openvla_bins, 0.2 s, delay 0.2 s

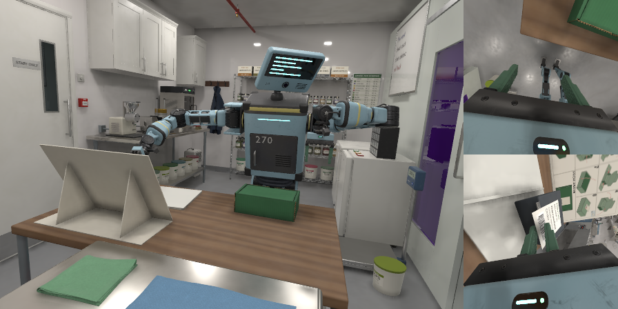R -472 81 1338, -10 67 -74, -7 -74 -67, 16. L 385 25 1260, -5 98 17, -96 -9 26, 88. Base. Camera 1280, 4 -98 -17

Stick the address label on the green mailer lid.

128 128 128 128 128 128 0 128 128 128 128 128 128 204 128 128 128
